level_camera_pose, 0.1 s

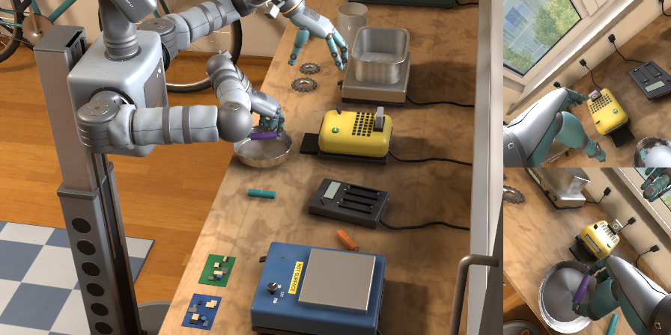R -25 1166 1685, -5 100 -1, 99 5 10, 38, tips 19 11 124, 15 83 125, 6 45 63, -10 43 56, -22 42 51. L 107 998 1722, 0 100 0, -97 0 23, 96, tips 15 12 123, 21 -106 124, 4 -106 125, -13 -107 122, -28 -104 102. Camera 2102, -3 60 80, 100 5 0
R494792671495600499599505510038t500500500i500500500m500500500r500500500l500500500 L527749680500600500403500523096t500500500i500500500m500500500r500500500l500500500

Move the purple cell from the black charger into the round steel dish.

R493798673495600499599505512023t501538490i504462490r499499500
